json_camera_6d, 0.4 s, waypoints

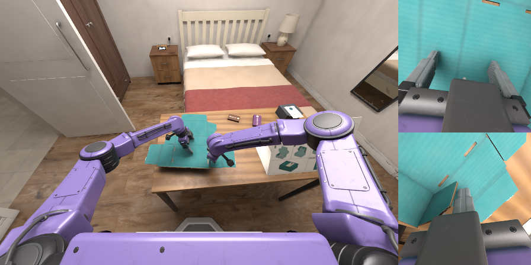R 91 137 742, 7 42 90, 59 -75 30, 0. L -50 77 824, 34 59 73, -4 79 -62, 93. Base. Head 0 52. Camera 715, 0 -62 -79
{"right": {"position": [0.091, 0.137, 0.742], "rotation": [-0.806, -0.509, 0.301, 0.587, -0.751, 0.301], "gripper": 0.000}, "left": {"position": [-0.050, 0.077, 0.824], "rotation": [0.940, -0.181, -0.291, -0.039, 0.786, -0.616], "gripper": 0.093}, "base": [0.000, 0.000, 0.000], "head": [-0.001, 0.907]}

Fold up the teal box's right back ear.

{"right": {"position": [0.123, 0.084, 0.780], "rotation": [-0.388, -0.725, 0.569, 0.922, -0.316, 0.225], "gripper": 0.000}, "left": {"position": [-0.050, 0.084, 0.831], "rotation": [0.940, -0.179, -0.290, -0.041, 0.785, -0.618], "gripper": 0.094}, "base": [0.000, 0.000, 0.000], "head": [0.001, 0.907]}
